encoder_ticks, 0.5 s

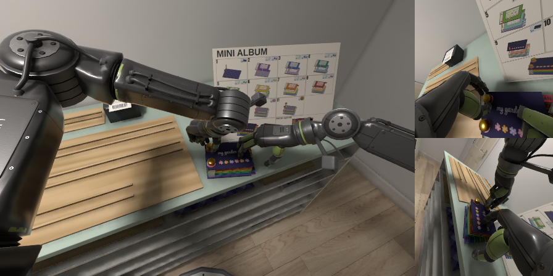R joints 77 56 -82 109 111 -44 -39, 439 -98 849, 7 26 -96, 18 95 27, 67, tips 15 6 124, 23 88 125, 6 88 125, -10 40 66, -21 39 59. L joints 107 13 -107 105 75 -95 133, 462 39 866, 2 -5 -100, -75 -66 2, 25, tips 14 -27 124, 23 -66 125, 6 -67 125, -10 -41 60, -22 -40 54. Torso joints 297. Base. Head 6 46. Camera 99 7 1268, 70 7 -72, 10 -100 0
2922,2682,1116,3290,3312,1547,1602,67,15,6,124,23,88,125,6,88,125,-10,40,66,-21,39,59,3268,2195,826,3245,2899,963,3563,25,14,-27,124,23,-66,125,6,-67,125,-10,-41,60,-22,-40,54,297,0,0,2048,2113,2569

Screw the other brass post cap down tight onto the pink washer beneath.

2924,2670,1094,3280,3288,1530,1620,52,15,6,124,23,88,125,5,76,127,-10,40,66,-21,39,59,3263,2178,828,3221,2918,940,3595,26,15,-26,124,24,-67,125,6,-67,125,-10,-40,66,-21,-39,59,297,0,0,2048,2113,2568
